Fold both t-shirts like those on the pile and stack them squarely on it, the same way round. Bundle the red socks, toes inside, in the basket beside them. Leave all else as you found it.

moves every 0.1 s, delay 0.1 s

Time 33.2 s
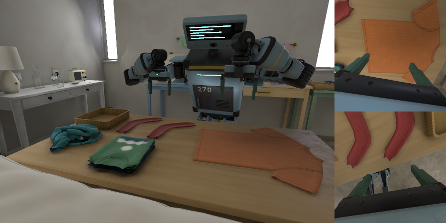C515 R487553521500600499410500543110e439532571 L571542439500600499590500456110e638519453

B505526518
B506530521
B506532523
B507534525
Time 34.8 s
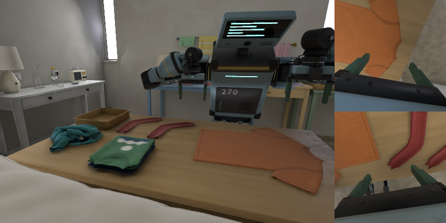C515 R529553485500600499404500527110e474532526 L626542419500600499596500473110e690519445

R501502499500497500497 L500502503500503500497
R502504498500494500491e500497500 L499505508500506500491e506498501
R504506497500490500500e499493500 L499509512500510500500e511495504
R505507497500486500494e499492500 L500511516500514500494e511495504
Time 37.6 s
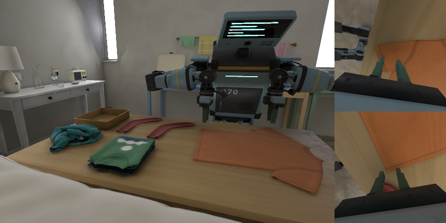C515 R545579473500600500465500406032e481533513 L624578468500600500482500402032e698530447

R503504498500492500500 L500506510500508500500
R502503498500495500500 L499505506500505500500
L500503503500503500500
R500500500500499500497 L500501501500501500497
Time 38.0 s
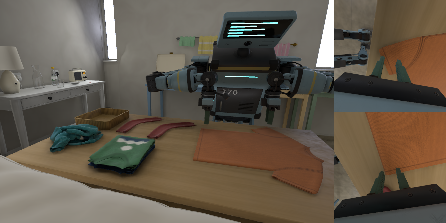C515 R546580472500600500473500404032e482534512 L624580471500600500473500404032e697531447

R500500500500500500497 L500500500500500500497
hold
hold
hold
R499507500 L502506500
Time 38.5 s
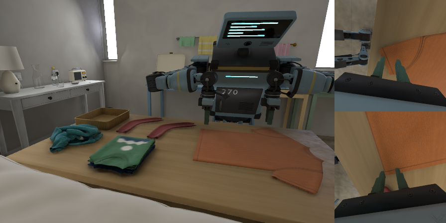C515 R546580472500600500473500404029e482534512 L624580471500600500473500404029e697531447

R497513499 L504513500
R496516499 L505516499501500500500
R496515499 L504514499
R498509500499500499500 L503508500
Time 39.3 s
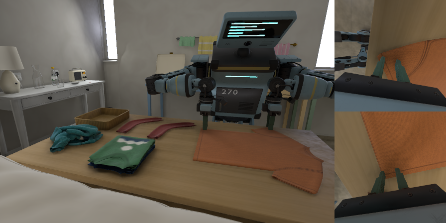C515 R544587472500600500473500404029e481537515 L626587471500600501473501404029e700535449

R500501500 L500501500
R500503500 L500502500
R500503500 L500502500
R500503500 L500502500
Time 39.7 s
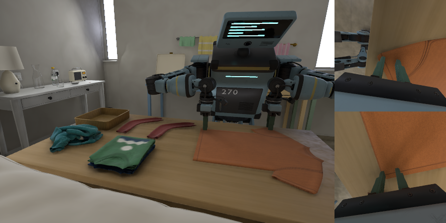C515 R544588472500600500473500404029e481538514 L626588471500600501473501404029e700535449

R500503500 L500503500
R500503500 L500503500
R500503500 L500502500
R500503500 L500502500
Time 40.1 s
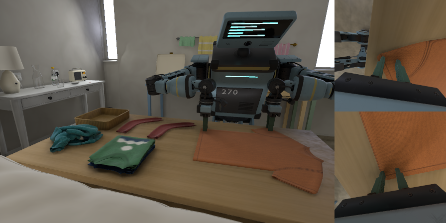C515 R544589472500600500473500404029e481538515 L626589471500600501473501404029e700536449

hold
hold
hold
L500501500
R500502500 L500502500
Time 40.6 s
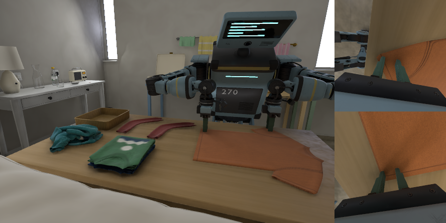C515 R544590472500600500473500404029e481538515 L626589471500600501473501404029e700536449

R500503500 L500503500
R500503500 L500503501
R500504500 L500503500
R500503500 L500503500
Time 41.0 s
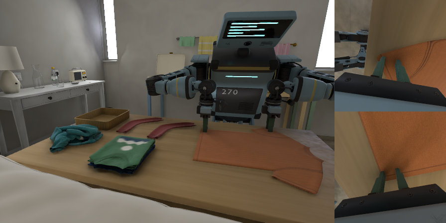C515 R544590472500600499473499404029e481539515 L626590471500600500473500404029e700537449

hold
hold
hold
L500502500
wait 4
R500503499500500500494 L500503500500500500494
L500503499
R499503498501500500490 L500502498501500500490
R499503498 L500502497
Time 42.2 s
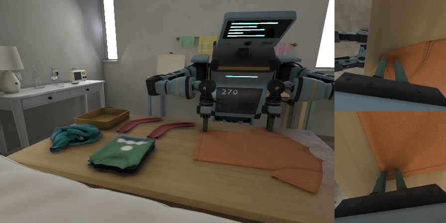C515 R544590472500600499473499404020e481539514 L626590470500600500473500404018e700537449

R499503498500500500493 L499503498500500500497
R499503497 L499503497
R499503498500500500496 L499502497500500500495
R499503497
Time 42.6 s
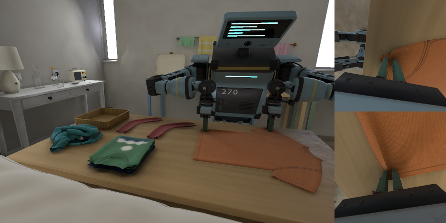C515 R544590471500600499473499404013e481539514 L626590470500600500473500404014e700537449

R499503497501500500497 L500503497500500500497
R499503497 L499503497
R499503497 L499502497500499499495
R499503497 L499502496
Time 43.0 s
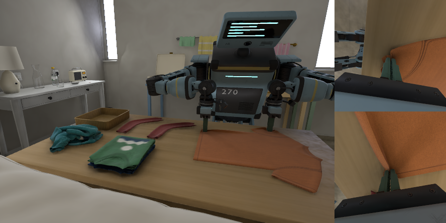C515 R544590470500600500473500404004e482539514 L626590469499600500473500404003e700537449

L500503497
hold
hold
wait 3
R499501499 L500498498
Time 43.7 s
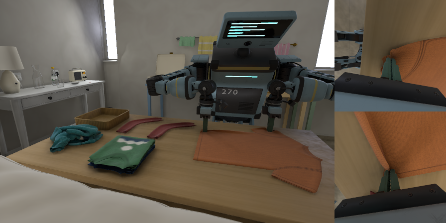C515 R544590469500600500473500404004e482539514 L625590468500600500473500404002e700537449

R499499499 L499494497
R499496498 L498488495
R500492498 L497483493
R500490498 L497481492
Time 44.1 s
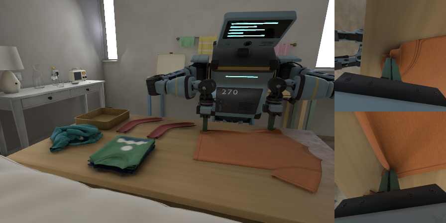C515 R543589469500600500473500404004e482538514 L625586466500600500473500404001e699535448

R499490497 L497482491501501500500
R499491496 L497483490
R499492496501500500500 L497483490501500500500
R499492496502500499500 L497484489502500500500
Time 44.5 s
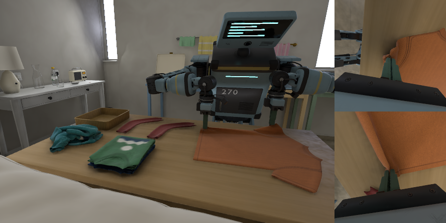C515 R543584467500600500473500404004e482536513 L623578462500600501473501404001e698531448

R499491495503500499500 L496484487502500499500
R498491493 L496485486502500499500
R498492493502500500500 L496485486502500499500
R498493493503500500500 L496487485502500499500
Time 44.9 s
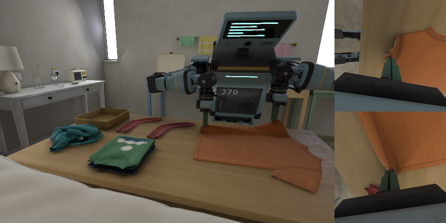C515 R542580464501600504473504404004e483534510 L622570456501600504473505404001e696526447

R498493493503500499500 L496488484503500500500e496491499
R498494492502500499500 L496489484503500500500
R498495492503500499500 L495490484503500499500
R498495492503500499500 L495492484503500499500
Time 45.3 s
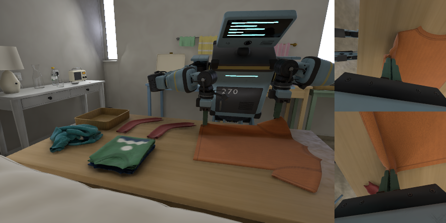C515 R542578462502600508473508404004e485533509 L620566450502600508473508404001e695524446

R498494491503500499500 L495492482503500499500
R498495491503500499500 L495492482503500499500
R497496491503500500500 L495493482503500499500e490491497
R497497491503500500500 L495495483503500499500e492485498
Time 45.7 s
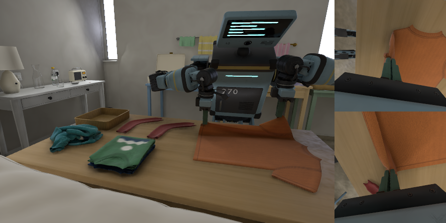C515 R540576457504599513473514405004e487532505 L617562441504599514473514405001e690521445

R499497492503500499500 L496496486e494488499
R499498494e503493496 L497496489501500500500
R499500497501500500500e501492498 L498499493502500500500
R499499498
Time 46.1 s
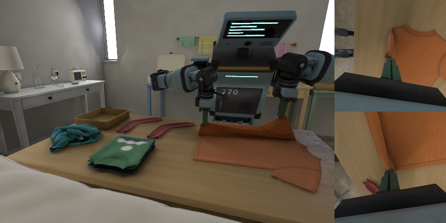C515 R540575455505599516474517405004e489531504 L616561436504599516473517405001e688518444

L500500499
L500500500
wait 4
L499500500
hold
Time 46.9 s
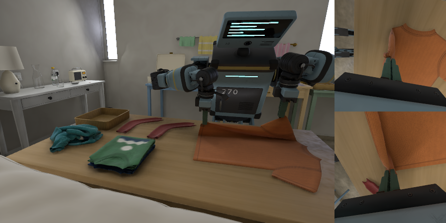C515 R540575454505599516474517405004e489529503 L616561436504598517473518405001e687518444

hold
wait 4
R500501499501500500500 L499501496501500499500
R499501497502500500500 L498501492502500499500
R498502495503500499500 L496503486503500499500
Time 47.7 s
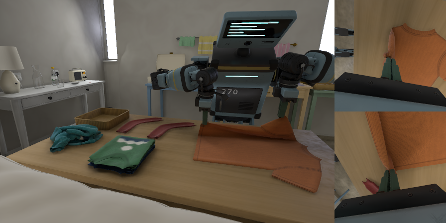C515 R539575454505598517474518405004e489530503 L615561434505598518473519405001e685518444

R498502494504500499500 L495505482503500499500e488497498
R499503494504500499500e505498494 L495507482504499499500e486493499
R499503495504499499500e505494494 L495507482504499499500e485496499
R499503496504499499500e505494495 L495507483504500499500e485501498
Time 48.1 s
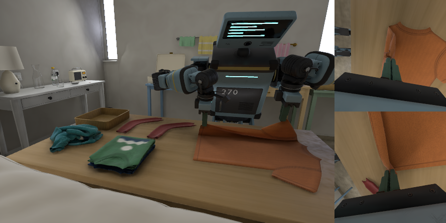C515 R539576452506597523474524406004e492529500 L613563427506597524475525406001e679517443

R499504497504500499500e505496495 L496509484504500499500
R499504498504500499500e505498495 L496511484503500499500
R500505498504500499500 L496513484503500499500
R499506499504500499500 L496515485503500499500
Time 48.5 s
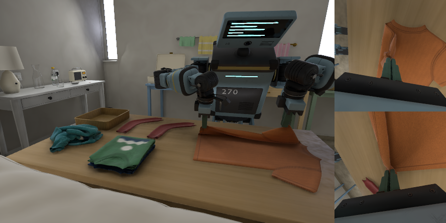C515 R538577451508596529475530408004e493528499 L612567421508596529475530408001e674518443

R499507499504500499500 L496516486503500499500
R500508499504500499500 L497517490503500499500
R500508500504500499500e505499495 L498518493503500499500
R500507502504500499500e503497497 L499518496502500500500
